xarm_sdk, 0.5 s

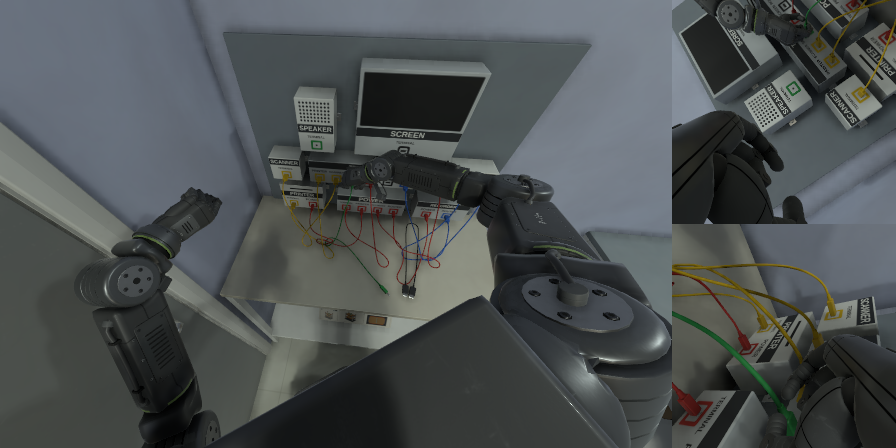R 627 -328 1059, 41 -25 -88, 52 85 -1, 7, tips 15 26 90, 15 53 92, 5 37 62, -8 33 55, -18 33 49. L 540 97 1265, 98 5 -18, -5 100 0, 14, tips 14 -21 90, 14 -58 91, 5 -37 62, -8 -34 55, -18 -33 50. Base. Head -25 52. Camera 122 -33 1603, 56 -26 -79, -42 -91 0
right.set_servo_cartesian([627.2, -327.8, 1059.1, -179.6, 28.8, 148.8])
right.set_gripper_position(70)
right.move_thumb(14.9, 25.6, 90.3)
right.move_index(14.9, 53.1, 91.6)
right.move_middle(5.0, 36.6, 61.8)
right.move_ring(-8.2, 33.5, 55.0)
right.move_little(-18.2, 33.2, 49.5)
left.set_servo_cartesian([539.5, 96.7, 1265.1, -179.6, 79.8, -176.6])
left.set_gripper_position(147)
left.move_thumb(14.1, -20.8, 90.4)
left.move_index(14.1, -58.1, 91.4)
left.move_middle(5.2, -36.6, 62.2)
left.move_ring(-8.1, -34.0, 55.0)
left.move_little(-17.9, -32.9, 49.9)
base.move(0.0, 0.0, 0.0)
head.move(-24.9, 52.0)

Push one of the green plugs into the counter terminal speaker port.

right.set_servo_cartesian([627.1, -327.8, 1059.1, -179.7, 28.8, 148.8])
right.set_gripper_position(0)
right.move_thumb(14.6, 31.1, 90.4)
right.move_index(16.2, 43.8, 91.8)
right.move_middle(4.7, 36.8, 61.9)
right.move_ring(-8.3, 33.5, 55.1)
right.move_little(-17.7, 33.1, 48.9)
left.set_servo_cartesian([539.4, 96.7, 1265.2, -179.4, 79.8, -176.4])
left.set_gripper_position(150)
left.move_thumb(13.7, -21.2, 90.0)
left.move_index(14.1, -57.9, 91.3)
left.move_middle(5.2, -36.6, 62.4)
left.move_ring(-8.1, -34.8, 54.2)
left.move_little(-17.8, -32.9, 50.0)
